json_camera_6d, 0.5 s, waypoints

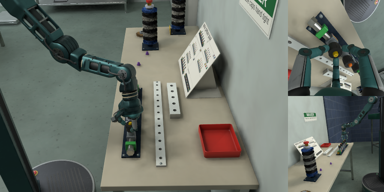R -58 117 1189, -6 66 75, -33 -72 61, 38, tips 0 -30 152, 23 13 152, -22 13 152. Base. Camera 895, -3 -81 -58
{"arm": {"position": [-0.058, 0.117, 1.189], "rotation": [-0.942, 0.216, -0.258, -0.332, -0.723, 0.606], "gripper": 0.038, "thumb": [0.000, -0.030, 0.152], "index": [0.023, 0.013, 0.152], "middle": [-0.022, 0.013, 0.152]}, "base": [0.000, 0.000, 0.000]}

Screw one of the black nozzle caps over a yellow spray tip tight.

{"arm": {"position": [-0.059, 0.119, 1.191], "rotation": [-0.525, 0.508, -0.683, -0.833, -0.472, 0.289], "gripper": 0.037, "thumb": [0.000, -0.028, 0.151], "index": [0.023, 0.013, 0.152], "middle": [-0.023, 0.013, 0.152]}, "base": [0.000, 0.000, 0.000]}
